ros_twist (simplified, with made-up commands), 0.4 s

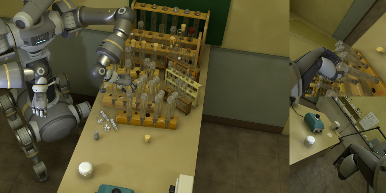R 570 -150 241, 4 -7 -100, 90 -43 7, 0, tips 18 37 67, 15 39 104, 5 36 63, -9 34 55, -19 32 51. L 623 258 236, -8 34 -94, -55 -80 -24, 24, tips 13 -21 104, 20 -57 105, 5 -56 105, -8 -36 47, -18 -35 43. Camera 1750 -446 1501, -58 41 -70, 55 83 3

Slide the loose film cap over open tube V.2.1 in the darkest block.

right_twist: {linear: {x: 0.000, y: 0.000, z: 0.000}, angular: {x: 0.00, y: 0.00, z: 0.00}}
right_gripper: {position: 0.000}
right_thumb: {thumb_x: 0.000, thumb_y: 0.000, thumb_z: 0.000}
right_index: {index_x: 0.000, index_y: 0.000, index_z: 0.000}
right_middle: {middle_x: 0.000, middle_y: 0.000, middle_z: 0.000}
right_ring: {ring_x: 0.000, ring_y: 0.000, ring_z: 0.000}
right_little: {little_x: 0.000, little_y: 0.000, little_z: 0.000}
left_twist: {linear: {x: 0.003, y: 0.005, z: 0.000}, angular: {x: -0.02, y: -0.01, z: 0.00}}
left_gripper: {position: 0.009}
left_thumb: {thumb_x: 0.000, thumb_y: 0.000, thumb_z: 0.000}
left_index: {index_x: 0.000, index_y: 0.000, index_z: 0.000}
left_middle: {middle_x: 0.000, middle_y: -0.002, middle_z: 0.002}
left_ring: {ring_x: 0.000, ring_y: -0.003, ring_z: 0.000}
left_little: {little_x: 0.000, little_y: 0.000, little_z: 0.000}
